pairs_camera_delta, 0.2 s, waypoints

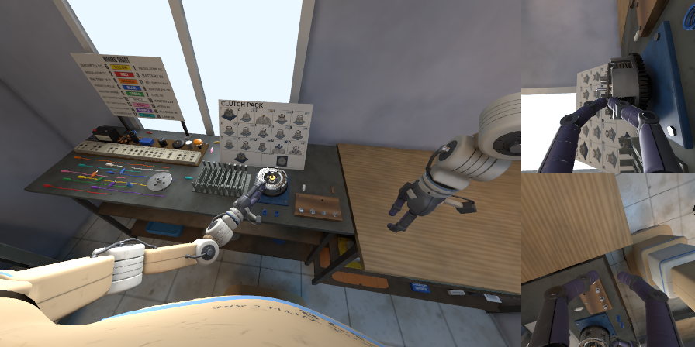R 367 126 483, 0 65 76, -51 65 -56, 27, tips 0 -22 146, 0 22 146. L 9 49 684, 61 -61 52, 0 65 76, 0, tips 0 7 146, 0 -8 147. Base. Head 8 49. Camera 1441, 0 -65 -76

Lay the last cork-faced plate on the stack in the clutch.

R: position x=+0 y=+0 z=+0 grip=+1 thumb thumb_x=+0 thumb_y=+1 thumb_z=+0 index index_x=+0 index_y=+0 index_z=+0 | L: position x=-8 y=+8 z=-6 grip=+3 thumb thumb_x=+0 thumb_y=+2 thumb_z=-1 index index_x=+0 index_y=-1 index_z=-1 | base forward=+0 left=+0 turn_left=+0.0 | head pan=-0.1 tilt=+0.0
